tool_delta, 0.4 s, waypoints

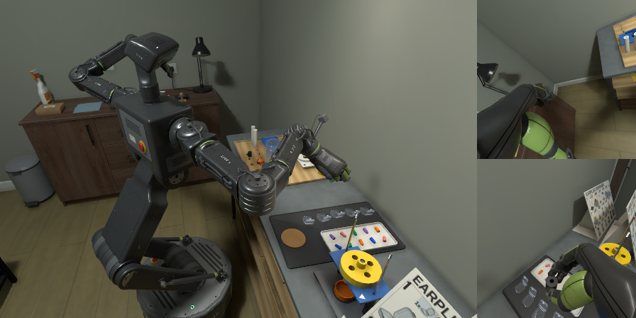R 339 569 759, 49 81 33, 56 0 -83, 13, tips 15 30 124, 23 59 126, 6 57 125, -10 43 56, -22 41 51. L -428 430 1475, 0 100 0, -73 0 -68, 96, tips 15 12 123, 21 -106 124, 4 -106 125, -13 -107 122, -28 -104 102. Base. Camera 815, -1 55 84, 100 3 0

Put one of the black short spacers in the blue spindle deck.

R460619421479500529487t503514496i498489496m500497499r500500500l500500500 L500500500500500500500
